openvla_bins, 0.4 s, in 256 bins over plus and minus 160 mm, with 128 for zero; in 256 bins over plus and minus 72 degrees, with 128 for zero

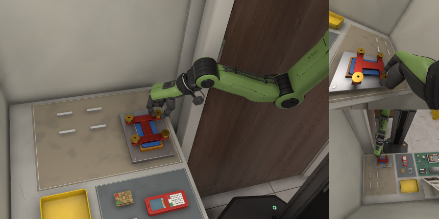R -21 15 1095, -16 69 71, -97 -25 2, 7, tips 14 31 124, 15 61 125, 6 44 64, -10 42 57. Base. Camera 1706, 11 -66 -74

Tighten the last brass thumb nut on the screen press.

125 131 126 122 132 134 0 126 127 129 128 128 128 128 128 128 128 130 127 128 128 128
